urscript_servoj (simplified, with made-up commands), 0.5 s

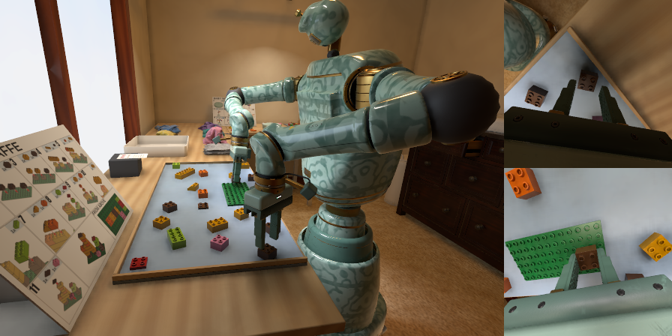R joints 94 33 -106 123 91 -85 118, 405 -86 47, 10 10 -99, 3 -99 -10, 30. L joints 96 77 -106 125 101 -86 22, 389 348 55, 0 -1 -100, 79 61 -1, 39. Torso joints 237. Base. Camera 526 848 377, -18 -94 -30, -98 18 3
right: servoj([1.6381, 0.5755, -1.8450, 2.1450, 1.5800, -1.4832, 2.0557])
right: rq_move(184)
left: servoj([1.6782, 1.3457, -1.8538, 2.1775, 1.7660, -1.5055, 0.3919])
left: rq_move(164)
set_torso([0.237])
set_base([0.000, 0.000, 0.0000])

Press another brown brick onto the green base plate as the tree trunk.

right: servoj([1.6123, 0.5658, -1.8517, 2.1236, 1.5502, -1.4713, 2.0473])
right: rq_move(207)
left: servoj([1.6308, 1.3060, -1.8908, 2.1453, 1.6746, -1.4295, 0.3863])
